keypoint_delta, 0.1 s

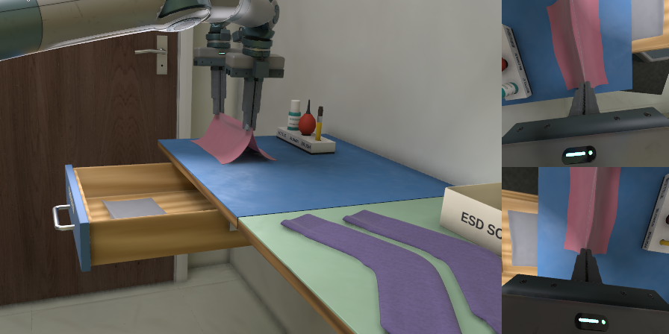R 9 229 1189, -4 99 9, 92 0 39, 2. L -76 230 1381, 4 99 -10, -92 0 -39, 2. Base. Camera 1139, 1 27 96, 100 -6 0

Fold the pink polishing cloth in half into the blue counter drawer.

R490443481495501498504501501 L489443481496500499504500503 B500500500
